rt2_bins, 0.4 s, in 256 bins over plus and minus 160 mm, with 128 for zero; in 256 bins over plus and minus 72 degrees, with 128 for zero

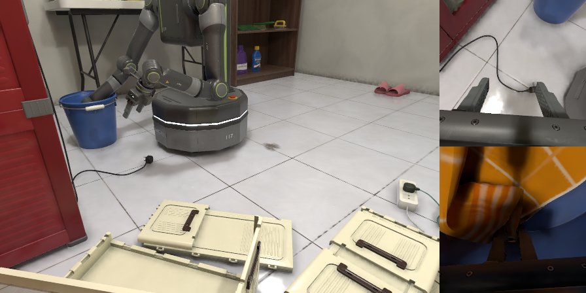R 484 -403 34, -7 -43 -90, 99 8 -12, 16. L 443 172 290, 27 -52 -81, -88 -47 0, 70. Camera 820 1244 634, -55 -72 -42, -79 61 -1

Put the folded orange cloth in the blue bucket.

0 128 128 129 128 128 128 194 128 128 128 128 128 128 93
